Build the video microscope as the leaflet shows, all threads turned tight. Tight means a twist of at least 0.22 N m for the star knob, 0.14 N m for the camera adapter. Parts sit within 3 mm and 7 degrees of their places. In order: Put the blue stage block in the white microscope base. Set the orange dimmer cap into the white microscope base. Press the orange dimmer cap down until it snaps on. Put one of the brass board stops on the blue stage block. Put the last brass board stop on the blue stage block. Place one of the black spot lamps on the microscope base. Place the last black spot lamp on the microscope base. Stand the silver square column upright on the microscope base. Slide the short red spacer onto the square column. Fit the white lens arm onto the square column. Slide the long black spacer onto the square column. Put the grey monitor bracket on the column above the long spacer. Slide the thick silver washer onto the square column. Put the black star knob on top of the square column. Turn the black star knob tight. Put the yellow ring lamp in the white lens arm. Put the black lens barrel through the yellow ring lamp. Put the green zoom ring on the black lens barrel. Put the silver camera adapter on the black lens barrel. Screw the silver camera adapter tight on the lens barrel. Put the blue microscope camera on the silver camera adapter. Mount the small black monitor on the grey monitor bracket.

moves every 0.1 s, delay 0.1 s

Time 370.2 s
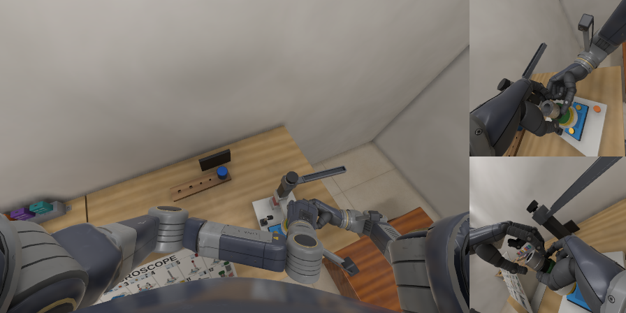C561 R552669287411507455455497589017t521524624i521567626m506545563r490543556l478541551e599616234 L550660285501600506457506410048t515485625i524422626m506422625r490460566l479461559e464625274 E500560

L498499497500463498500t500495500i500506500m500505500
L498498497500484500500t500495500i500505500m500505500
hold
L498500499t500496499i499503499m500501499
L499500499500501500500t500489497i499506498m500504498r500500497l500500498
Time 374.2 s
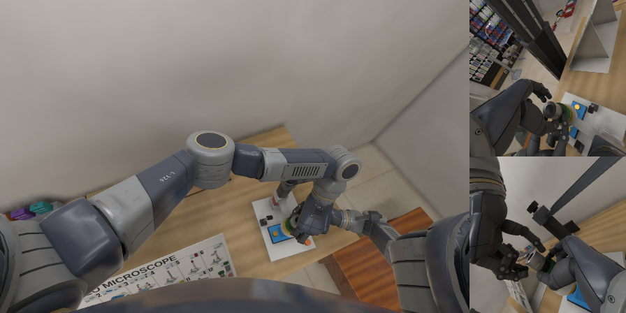C561 R551669287411507455455496589016t520525624i514568625m506545563r490543556l478541551e598616234 L549661285500600508524493597047t515484624i524422626m506422625r490459565l478460558e485592301 E500560

L499499498500447496500
Rt502529489 L499500498500447496500
L499500499500447496500e453522493
L499499499500448496500
L499499498500449496500
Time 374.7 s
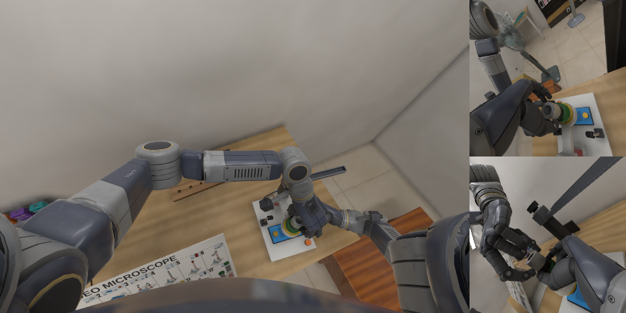C561 R551669287411507455455496589016t520525624i514568625m506545563r490543556l478541551e599616234 L549661285499600508431494572047t515484624i524422626m506422625r490460566l478461559e457605303 E500560

Rt501529489i505471489 L499499497500450496500
L500499498500450496500
L500500499500449497500
L499500499500448497500
L498501499501447497500
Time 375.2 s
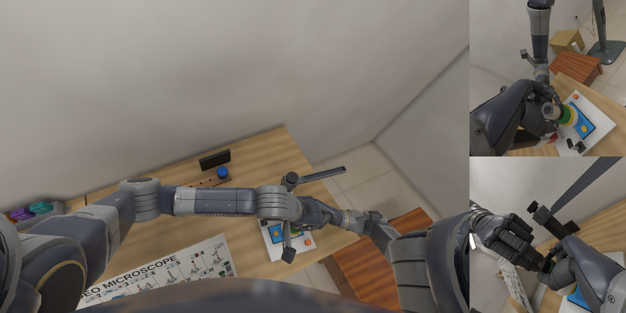C561 R552669287411507455454496589017t519525624i515568625m506545563r490543556l478541551e599616234 L550660284500600507401501485047t515484624i524422626m506422625r490460566l478461559e447620286 E500560

L498501500501446497500e528510477
Rt501529490 L498502500501446498500
L498501500501447498500
L498501499501447497500t500495500i499506500m500505500
Rt500530490 L499500498501447497500e552485497
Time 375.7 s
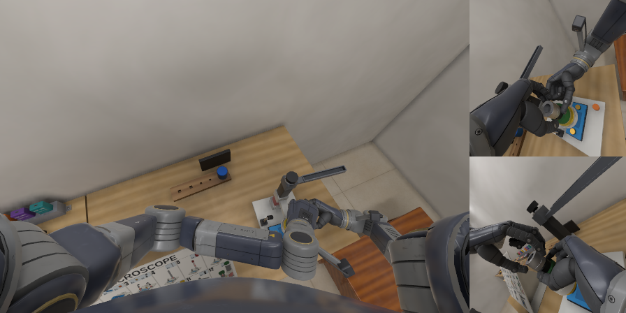C560 R552669287411507455454497589017t519525624i515568625m506545563r490543556l478541551e599616235 L550660285500600506459506409047t515484624i524422626m506422625r490460566l478461559e462625274 E500560

L499499497500455498500t500495500i500506500m500505500
L499498498500475499500t500496500i500505500m500505500
Lt500496500m500504500
Lt500499500m500501500
Rt500530489 Lt500493499i499505499m500503499r500500499l501500499
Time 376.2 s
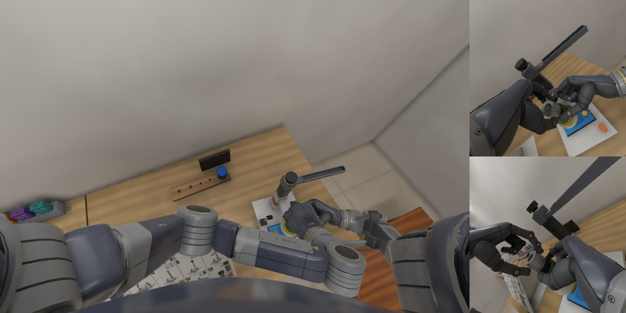C560 R551669287411507455454497589017t518525624i515567625m506545563r490543556l478541551e598616235 L549660285500600507520507402033t515478624i524429626m506429625r490460566l478461559e479620272 E500560

L499500498500509501500t500491497i499506498m500504498r500500497l501499497
L499500499500529502500t500494499i500505499m500503499
L499500499500546503500t500495499i500505499r500500497l501500497
Rt499530489 L498500498500552503500t500492498i499506498m500504499r500500497l500500498e451512505
L498500498500553503500t500490498l500500498
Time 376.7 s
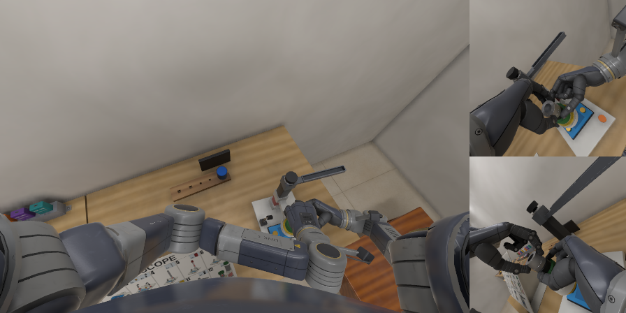C560 R551669287411507455455497589017t518525624i515567625m506545563r490543556l478541551e598616234 L549660285499600507481507402030t516475624i524431625m506430625r490460562l479460556e468624274 E500560

L499500498500553504500t500487497i499509498m500507498r500500497l500500498e458506501
L500499499500553504500l500499498
L500499499500553503500t501487497r500499497l500499498e474491522
L499499499500552503500t501487497l500499498
L498499499500550503500t501492498i499505499m500504499l500499498
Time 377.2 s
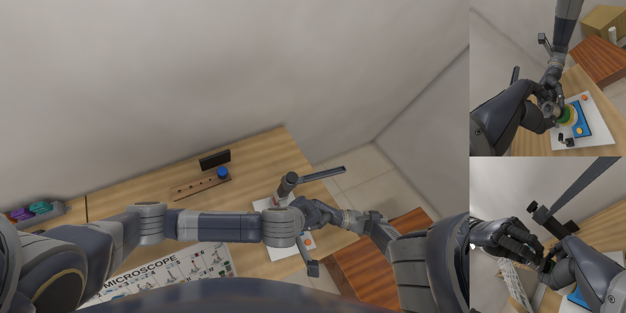C560 R552669287411507455455497589017t517524624i515567625m506545563r490543556l478541551e599615234 L550660285499600507407502463028t515475624i524432625m506431625r490460558l479459553e449624279 E500560

L498499499499549503500t501494499i499504500m500502500r499499499
L499500499499549504500
Rt498530489 L499500499499550504500t500492498m500503499r500499499
L499499499499552504500t500493499r500499499
L499499499499553504500t499495499i500503499m500502500r500499500
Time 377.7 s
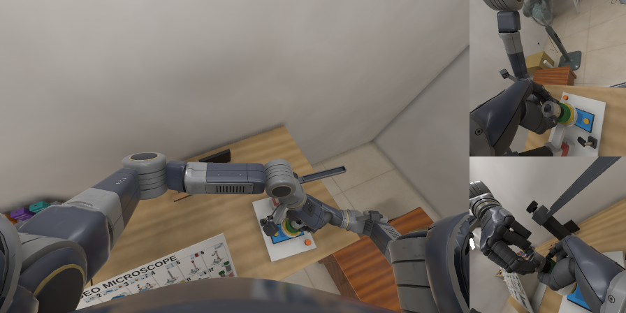C561 R552669287411507455455497589017t517525624i515567625m506545563r490543556l478541551e599615234 L549661285499600508415495553029t516476624i524432626m506431625r490458556l478458551e452608301 E500560

L499499498499553503500t499496499m500501500r500500501l500500501
L499499498499553503500t499497499r500500502l501501502
L499499497500554504500i499502499r500501502l501501502e559474493
L500499497500554504500t499494499i499503499
L500498498500553504500t499491498i499504499m500502499
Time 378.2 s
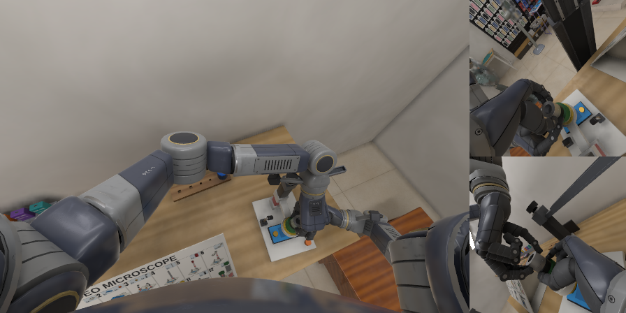C561 R552669287411507455455497589017t517525624i515567625m506545563r490543556l478541551e599615234 L549661285500600507498493600030t516477624i524432625m506431625r490458558l479459552e478595303 E500560

L499498497500550504500t499492499r500499499
L498499497500531503500t500498500i500501500m500501500
L498499497501511501500t500502500i500499500m500499500r500500499
Lt500503500i500498500m500498500r500501500
Lt499504500i500497500m500496500
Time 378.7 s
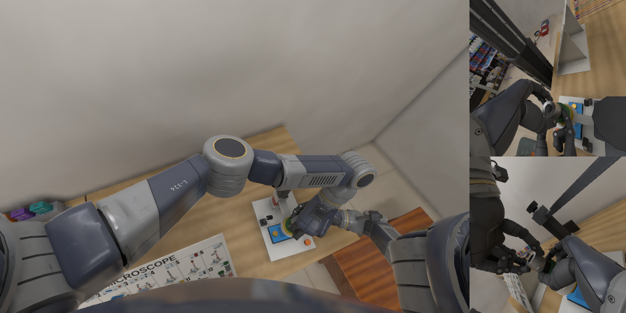C560 R551669287411507455455497589017t516525624i515567625m506545563r490543556l478541551e598615234 L549660285500600507560495579031t517477624i524431626m506431625r490458558l479459553e496588295 E500560

Rt497530489i505471488 Lt499504500i500496500m500495500
Lt499505500i500493500m500494500r500501504l500501502
Lm500495500l500501504
hold
Lr500500502l500500503
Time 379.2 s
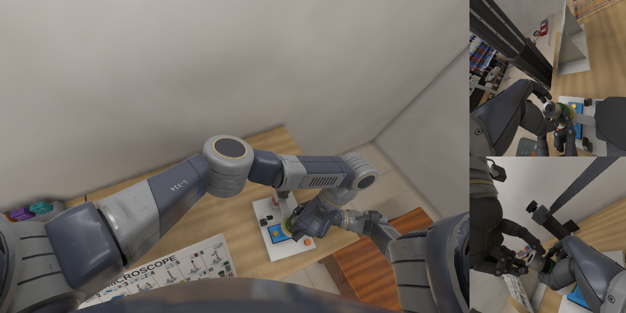C561 R551669287411507455454497589017t517524624i518567625m506545563r490543556l478541551e599615234 L549660285500600507561494579045t516483624i524423626m506423625r490460561l479460555e496588294 E500560

L498500500500497500500r500500502
L498500499500478498500r500500502l500500502e484503514
L498500499500458497500r500500502
L498499500500449496500r500500502
L498499500500447496500
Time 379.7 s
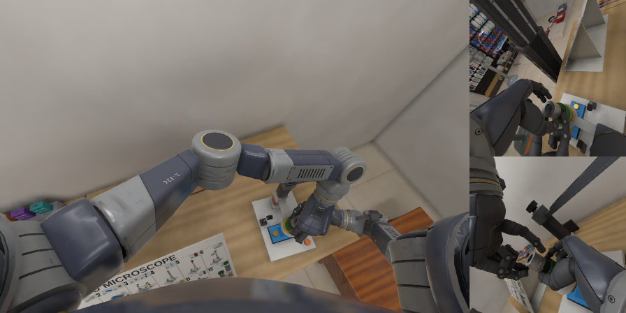C560 R551669287411507455454498589017t517524624i518567625m506545563r490543556l478541551e598615234 L549661285500600508533493594047t515484624i524422626m506422625r490460564l478460559e488590300 E500560

L498499499500447496500l501501501e445522511
L499499498500447496500
L499500498500447496500
L499500498500448496500e456521492
L499499498500450496500
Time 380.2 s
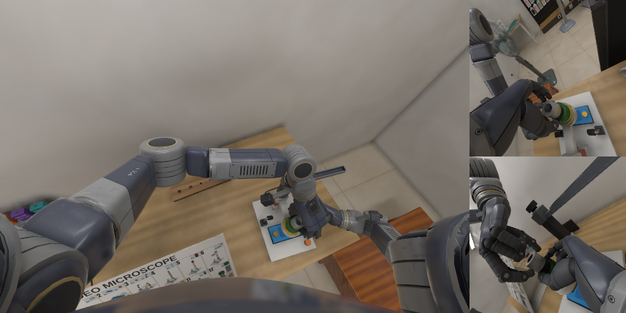C561 R551670287411507455454498589017t517524624i518567625m506545563r490543556l478541551e599615234 L549661285499600508438493578047t515484624i524422626m506422625r490460566l479461560e459603304 E500560

L499499498500451496500
L499500498500451496500
Rt498530489i502472489 L499499499500450496500
L499499499500449496500
L499500500501447497500
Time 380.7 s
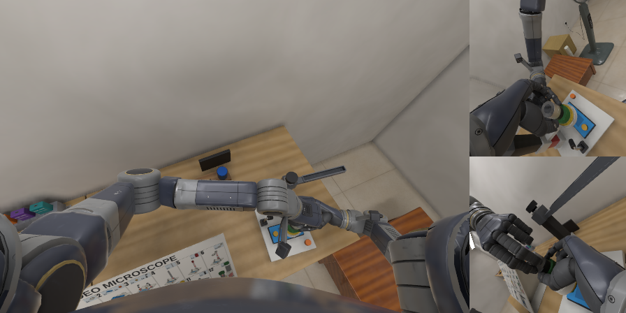C561 R552669287411507455454498589017t517524624i518567625m506545563r490543556l478541551e599615234 L549660284500600507400500506047t515484624i524422626m506422625r490460566l479461560e446617290 E500560

L499501500501447498500e524518466
L498502500501447498500
L498502500501446497500e541498494
Rt499531489 L498501500501446497500t500498500i500502500m500501500
L498500500501447497500t500495500i500505500m500504500
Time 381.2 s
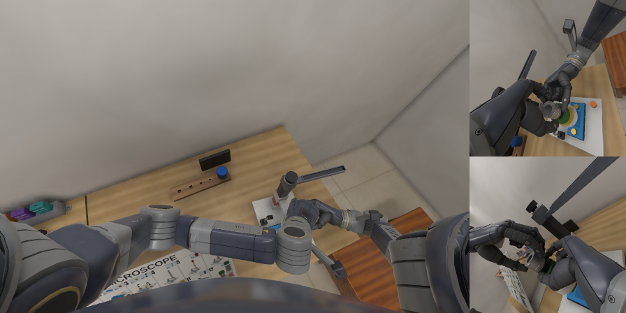C560 R552669287411507455455498589017t517524624i521567625m506545563r490543556l478541551e599615235 L550660285500600506449506414047t515484624i524422626m506422625r490460566l479461560e459625275 E500560

L498500498500448497500i500505500
L499499497500463498500t500496500i500505500m500504500
L499499497500484500500t500496500i500505500m500504500
Rt500531489 Lm500504500
L497500500500500500500t499500500i500501500m500499500
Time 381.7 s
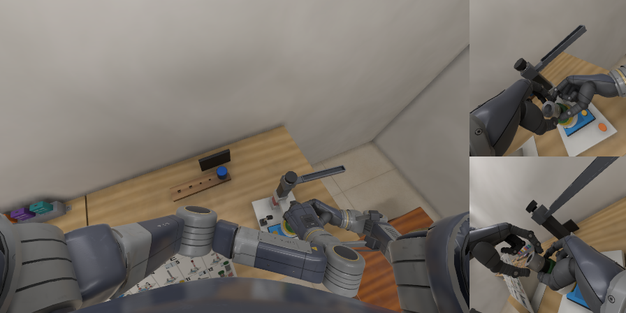C560 R551669287411507455455498589017t517524624i521567625m506545563r490543556l478541551e599615235 L549660285500600507520507402035t516479624i524429626m506427625r490460566l479461560e478621272 E500560

L498500499500501500500t500492498i499505499m500503499r500500499l500499499
L499500499500516501500t501487497i499507498m500505498r500500497l500500497e488503507
L499500500500537503500t501490498i499506499m500504499l501500497
L498500500500550503500t500489498i500507498m500504499r500500497l501500497
Rt501531489 L498499499500553503500t500487497i500508498r500500497l501500497e451511503
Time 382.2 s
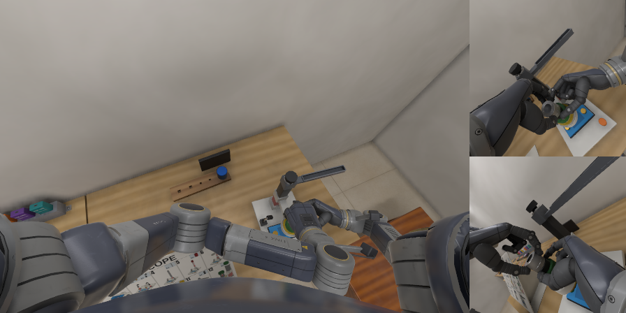C560 R551669287411507455455497589017t518524624i521567625m506545563r490543556l478541551e599615234 L549660285499600507493507400030t516476624i523431625m506431624r490460563l479461557e472622274 E500560

L498499499500553503500t500485497m500505499
L499500499500553503500i499508498r500500497l500500498e460503504
L500499499500553503500t500484496i498509498m500506499l500500498
L500499499500553503500r499499497e478485531
L500499500500552503500t500487497i499508498m500504499l500499498
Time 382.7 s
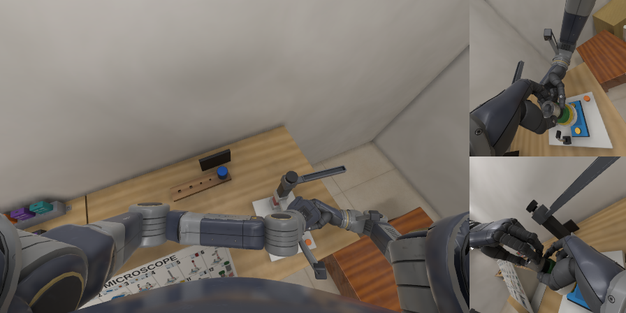C560 R552669287411507455455497589017t518524624i521567625m506545563r490543556l478541551e599615234 L549660285499600507413502451029t515476624i524432625m506431624r491460559l479461554e450625277 E500560

L499500500500550503500t501489498i500506499
L498500500499549503500t501490498m500503499r500499499
Rt502531489 L498500500499550503500t501491498l500499499
L499499500499551503500t500493499i499505499m500502500r500499499
L500499500499552504500r500499499
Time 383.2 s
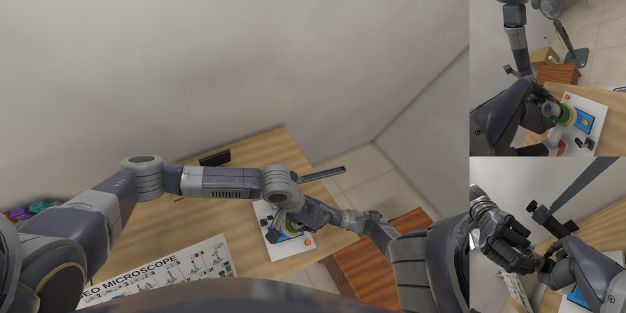C561 R552669287411507455455497589017t518524624i521567625m506545563r490543556l478541551e599615234 L549661284499600508410496543029t516476624i524432625m506431625r490459557l479460552e450609300 E500560

L500499499499553504500t500494499r500499499l500499500
L500499499499553503500i499504499m500502499r500499500
L500499499499553503500t500494499m500501499l500500501
L500499499500553504500t500495499r500500501e559474489
L500499498500553504500t499494499i500505499
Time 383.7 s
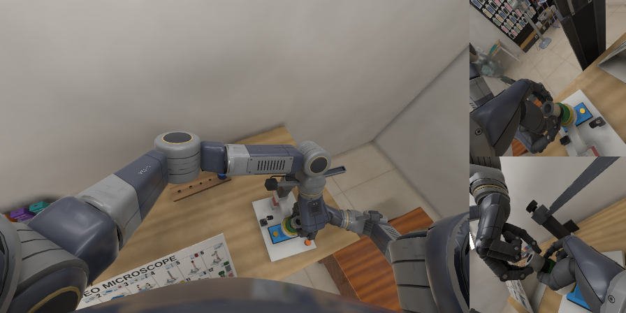C561 R551669287411507455455497589017t519524624i521567625m506545563r490543556l478541551e599615234 L549661285500600507486493599030t516476624i523431625m506431625r490457556l478458551e474596304 E500560

Rt503531488i499472488 L500499498500553504500t499492499i500506499m500503500
L499499498500543503500t500496499i500503499m500502499
Rt503531489i495471488 L499499498500523501500t501500500i499500500m500501500
Rt504532488i488474488 Lt501503500i499499500m500500499
Ri493476489 Lt500504500i499498500m500499499
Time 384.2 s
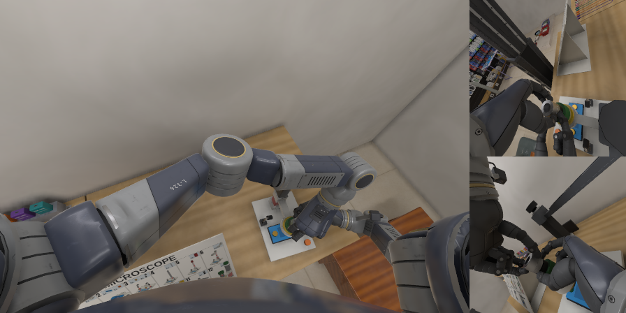C560 R552669287411507455455497589014t518525624i527563624m506545563r490543556l478541551e598615235 L549661285500600507561495579031t515475624i524430626m506428625r490458557l478459552e496588295 E500560

Rt506522493i502486496r500501500 L499499500501499500500t500505500i499498500m500496500
Rt504516496i501492498m500500501r500500501l501500501 Lt500507500i499494499m500493500r500501501l500501501
Rt500509498i500496499m500500502r500500502 Lt500506500m500495501r500502503l501502503
Rt496501500i499500500m500499504r500499503l501499502 Lt499504500i500497499r500502506l501502503
Rt494497501i500499500m500499505r500499504l501499503 Ll501501505
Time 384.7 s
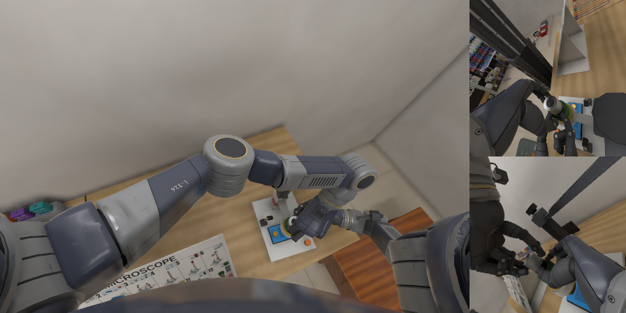C561 R552669287411507455455496589007t522532623i516563624m506545563r490543556l478541552e599615234 L549661284500600507561495579044t516482624i523422626m506424624r490458558l478459553e497588294 E500560

Rl500499503 Li500501500m500499500r500500504l500500504
Rt496502500i500495500m500500503r500499503 L498499500500490499500r500500502
Rl500499501 L498500499500469498500r500500502l500500502e475507518
L498500499500453496500i500502500r500500502
L497499499500447496500
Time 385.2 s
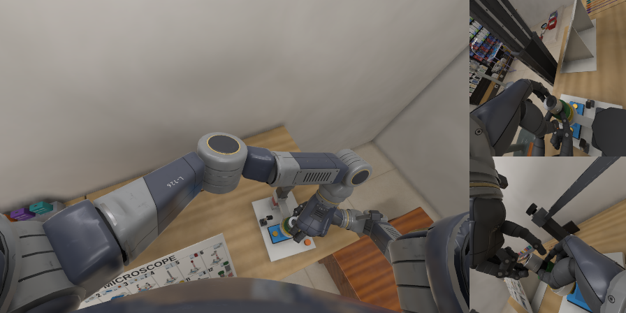C561 R551669287411507455455496589009t518529624i515563625m506543569r490541561l478540555e598616234 L549661285500600507551494586048t515485624i523420625m506422625r490460564l478461558e491589298 E500560

L498498499500446496500e445521516
L499499498500446496500
L499500498500447496500
L498500498500448496500e453520496
L498499498500449496500
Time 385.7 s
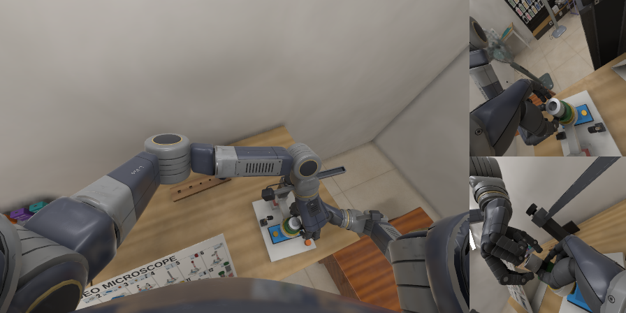C561 R552669287411507455455496589009t518529624i515562625m507543569r490541562l478539556e599615234 L549661285499600508456493589048t515485624i523422625m506422625r490460566l479461559e462601305 E500560

Rt497505499m500500501l501500501 L499499498500452496500
L499499498500453496500
L499499498500453496500
L500499498500452496500i500502500m500502500
L500500498500449497500t501499500i500505500m500505500
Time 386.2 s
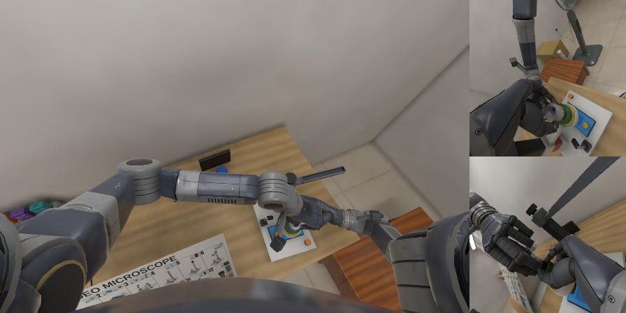C561 R552669287411507455455496589009t517529624i515562625m507543570r490541562l479539557e599615234 L549661284500600507400499510049t514486624i523422625m506422625r490460566l479461559e446614295 E500560

L499500498500448497500t502499500
L498500498501464498500i500504500m500505500
L498501499501485500500t503498500i500504500m500505500
Li500504500m500504500
Lt501495500i500499500m500501500
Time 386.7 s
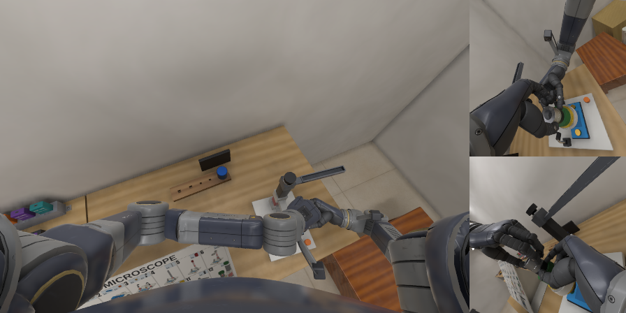C560 R552669288411507455455496589009t517529624i515562625m507543570r490541562l479539557e599615235 L549660285500600507418504443045t514488624i523428625m506429625r490460566l479461559e450625277 E500560

Rt497504499i501497499 L498500499t501486499i500502500m500503499r500500498l500500499
Lt502476496i499508498m500508497r500500497l501500497
L498499499501502500500t502471494i499512497m499511496
L499499499500517501500t502477495i499507498m500507498r500500497l501499497e492494513
L500499500500535502500t502475493i499505498m500508496r500500497
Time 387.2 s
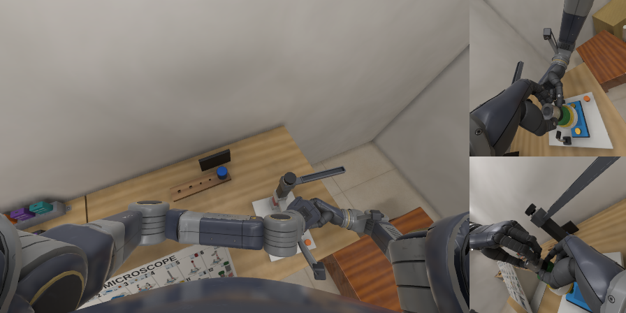C561 R552669288411507455455497589009t516530624i516563625m507543570r490541562l479539557e599615235 L549660284499600507417503444028t515479624i523436623m506435623r490460563l479461557e450625277 E500560

L499499501500531501500l500500498
L499499501500514500500t500470491i499511498m499513496r500500497l500500498
Ll500500498
Lt498471491m500513496r500499497l500499498
L500499501501501500500l500499498
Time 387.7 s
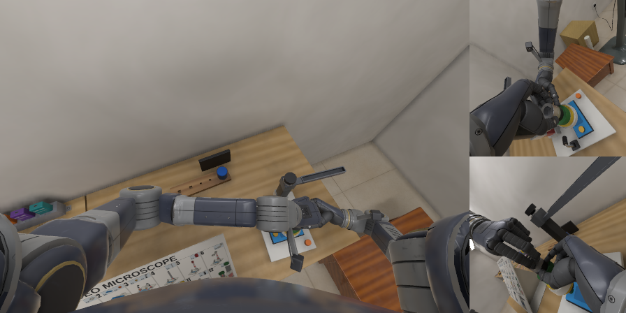C561 R552669287411507455455497589009t516529624i516563625m507543570r490541562l479539557e599615234 L549660284500600507403501477026t518478624i523438624m505436624r491460559l479460554e446621285 E500560

L499499501501514501500t498470490i499509497e499488518
L499500501500529501500r499499499l500499499
L499499502500524501500
L500499502500510500500
Lt496470490r500499499
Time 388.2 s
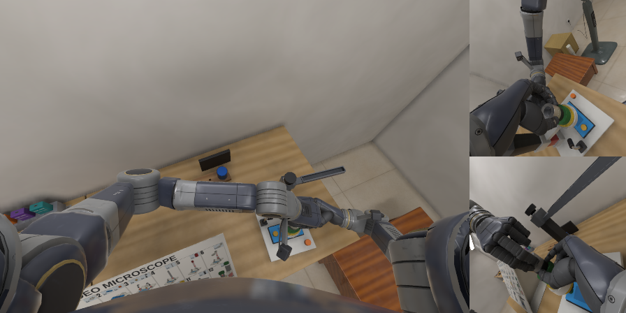C561 R552669288411507456455497589009t516529624i516563625m507543570r490541562l479539557e599615234 L549660284500600507400499505026t518479624i523438624m506436624r490459557l478459552e446615293 E500560

L500499501
L500499501501502500500
Rt497503499 L500499501501514501500
L500500501500528502500
L500499502500524501500
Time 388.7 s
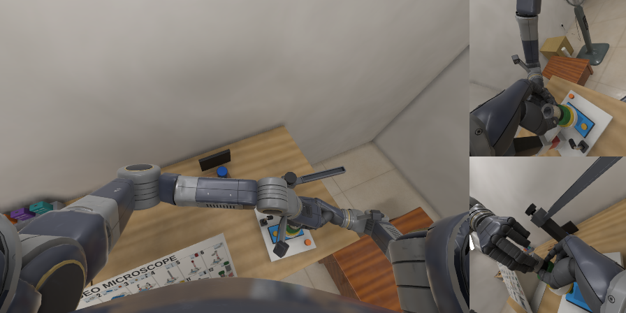C561 R553669288411507456455497589009t516529624i516563625m507543570r490541562l479539557e599615235 L549661284499600507401498515026t517479624i523438624m506436624r490458556l478458551e447613296 E500560

L500499502500511500500
L500499502
hold
L500499502501502500500t495470490r500499499
L500500502501516501500
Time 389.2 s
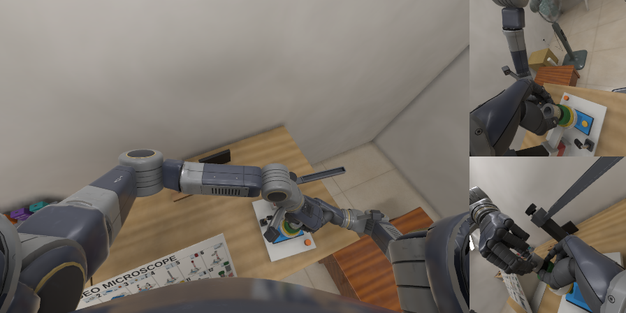C561 R552669288411507456455497589009t516529623i516563625m507543570r490541562l479539557e599615234 L549661284500600506407497536027t517479624i523438624m506436624r490458556l478458551e448608301 E500560

L501500502501534502500
L502499503501531501500
L502498503500515500500
hold
hold
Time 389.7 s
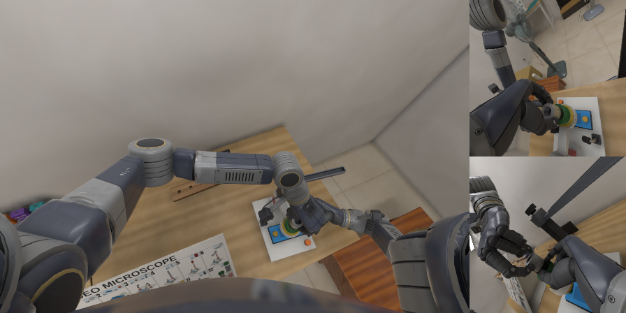C561 R553669288411507456455497589010t515529623i516563625m507543570r490541562l479539557e599615234 L548661284499600507427495568027t517479624i523438624m507436624r490457556l478458551e455603305 E500560

L501499502501521501500
L501499502501539502500e538482506
L503498502500529501500
L504498502500511500500
L502498502501502499500
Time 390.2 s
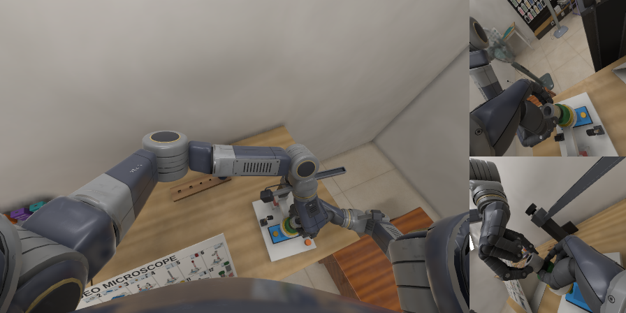C561 R553669288411507456455497589010t515529623i516563625m507543570r490541562l479539557e599615234 L548661284499600506456494590027t517478624i523437624m507436624r490457556l478458551e464598306 E500560

hold
Lt494471491
L503499502501504499500
L503499502501521501500
L503499502501536502500
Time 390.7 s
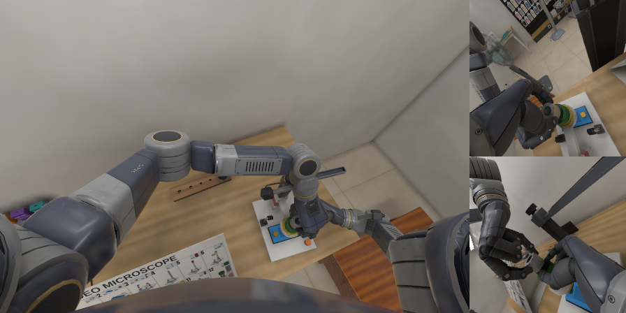C561 R553669288411507456455497589010t515529623i516563625m507543570r490541562l479539557e600615235 L548661284499600506458494591027t517478624i523437624m507435624r490457556l478458551e466598306 E500560

L504498501501528501500
hold
hold
Lt494473491i498512496m499515494
L502499501500504499500
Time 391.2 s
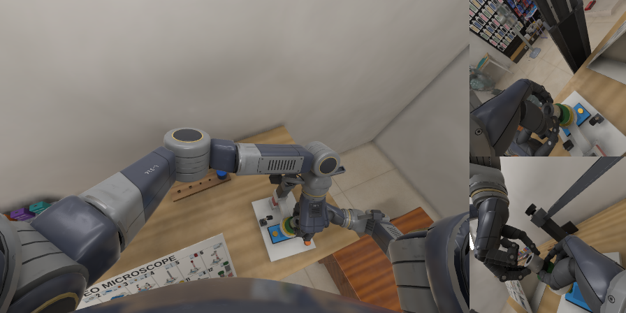C561 R553669288411507456455497589010t515528623i516563625m507543570r490541562l479539557e599615235 L548661284499600507494493600027t516477624i524436625m507434625r490457556l478458551e476594304 E500560

L503499501500521500500e527487494
Rt499506499 L504499501501536501500
L504498500501528500500
hold
L502499500501502499500
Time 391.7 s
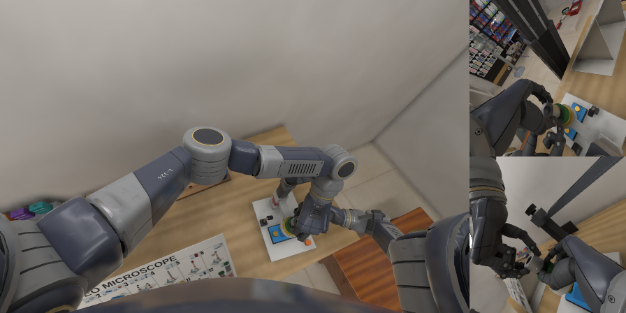C561 R553669288411507455455497589011t515528623i516562625m507543570r490541562l479539557e599615234 L548660284499600506530494595027t515476624i524436625m507433625r490457556l478458551e487590301 E500560

Lm499517493
hold
L504499500501504499500
L504499500501521500500
Rt501507499 L503499500500536501500
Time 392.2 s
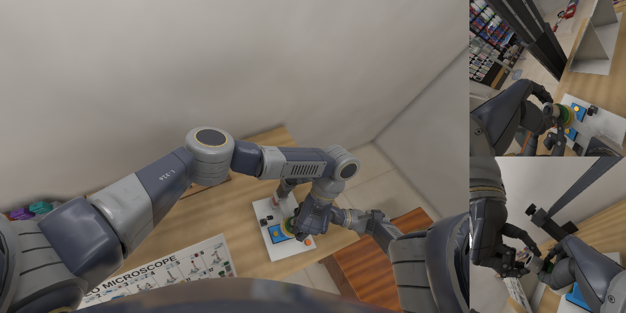C561 R553669288411507455455497589011t514527624i516562625m507543570r490541562l479539557e600615234 L548660284498600507534494594027t514476624i524436625m507433625r490457556l478458551e489589300 E500560

L503498499500528500500
Lt497475492m499518493
Ri500499500 L502499499501503499500
hold
hold
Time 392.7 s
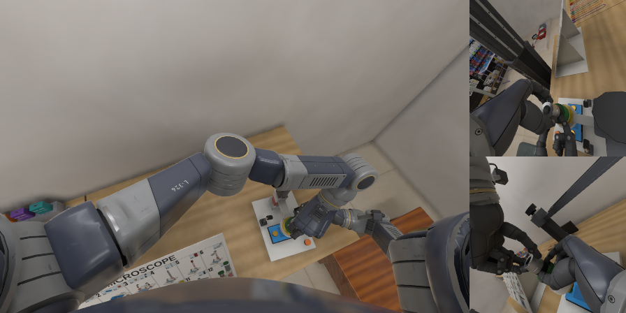C561 R553669288411507455455497589012t515526624i516561624m507543570r490541562l479539557e599615234 L548660285499600507564496577026t515475624i524435625m507433625r490457556l478458551e497587294 E500560

Lt497481495i499510497m499514495
Lt499494499i500504499m500505499
Lt500501500i500499500m500499500
Lt499502500i499498500m500498500
Lt499504500i499499500m500498500
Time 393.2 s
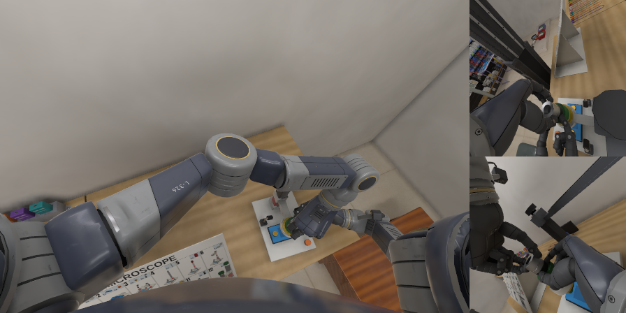C561 R552669287411507455455497589012t515526624i516562624m507543570r490541562l479539557e599615234 L548660285499600507565496576029t516476624i525432625m507430626r490457556l478458551e497586294 E500560

Lt499505499i499500499m500498499
Lt500508500i499494499m500492499r500502504l500501502
Lt500506500i498493499m500492499l500502505
Li498494499m500495500r500502507l500501504
Li499497500m500500501
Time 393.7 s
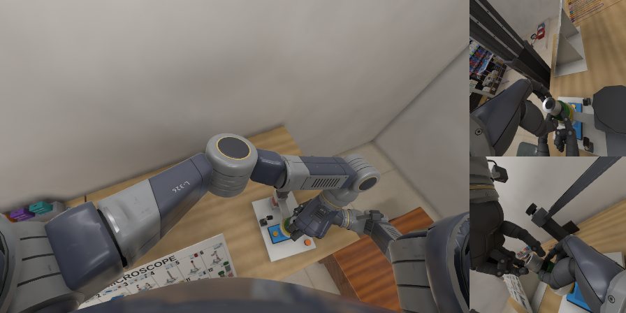C561 R552669287411507455455496589010t516528624i516563625m507543570r490541562l479539557e599615234 L549660285500600507565495576047t515484624i524422625m507422625r490459559l478460554e498586294 E500560

L498499499500497500500i500500501r500500504l501500502
L498500499500480498500i501502500r500500502e485502513
L498500499500462497500i501503500r500500502l500500502
L497499500500453497500t500499500r500500502l500500502
L498499499500452496500e452517521
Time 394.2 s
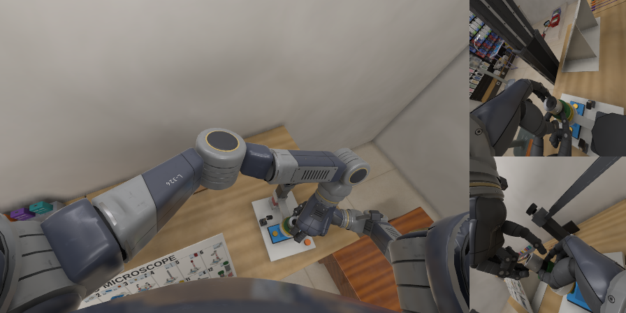C560 R551669287411507455455496589010t517529624i516564625m507543570r490541562l479539557e598615234 L549661285500600508540493591048t515485624i524421625m507422626r490460565l479460557e490588299 E500560

L498499499500452496500
Rt498505499i500495499 L498499498500452496500l500501501
L499499498500452496500e452518504
L499500498500453497500
L498500499500453497500
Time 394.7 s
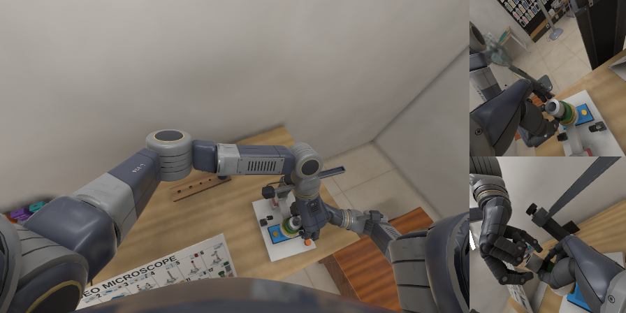C561 R552669287411507455455496589010t517528624i516563625m507543570r490541562l479539557e599615234 L549661285500600508452493587047t515484624i524422625m507422626r490460566l478461560e464598306 E500560

L498500499500454496500
L499499498500455496500
L499499497500455497500t500498500i500502500m500503499
L499499498500453497500t500500501i500504500m500506499
L499500498500453496500i500504500m500505500
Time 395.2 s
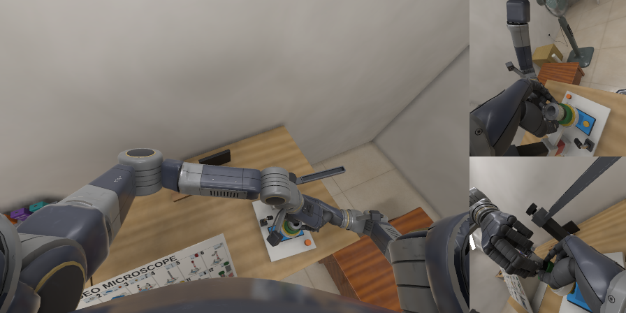C561 R552669287411507455455496589010t517528624i516563625m507543570r490541562l479539557e599615234 L549661284500600507402498520047t514485624i524423625m507423625r490460566l478461560e447609299 E500560

L499500499500468497500t501499500i500504500m500504500
L499500499501487500500i500504500m500504500
L499500500501497501500i500504500
Lt501495500i499500500m499500500l501500500
L498500500t502486499i499503500m499503499r500500498l501500498
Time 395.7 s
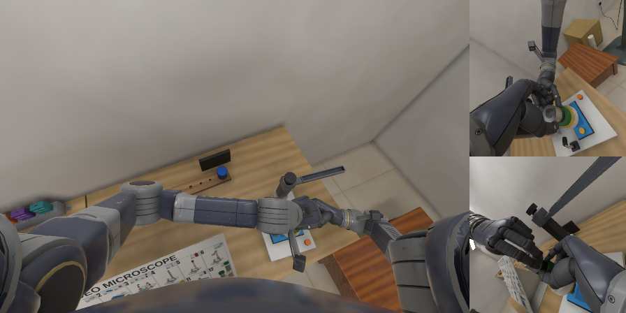C560 R552669287411507455455496589010t516528624i516563625m507543570r490541562l479539557e599615235 L550660285500600507404502473042t514487624i524429625m507430625r490460566l478461560e447620287 E500560

Rt497506498i500496499 L498500499500507501500t502478496i499507498m499507497r500500497l501500497
L498500498500525502500t503470493i499512497m500512496
L499500499500536502500t503472492r500500497l501500497e501469538
L500498501500524501500t502470491i499511497m500511497r500500497
L500498500500509500500t498471491i499512497m500511497l500500498
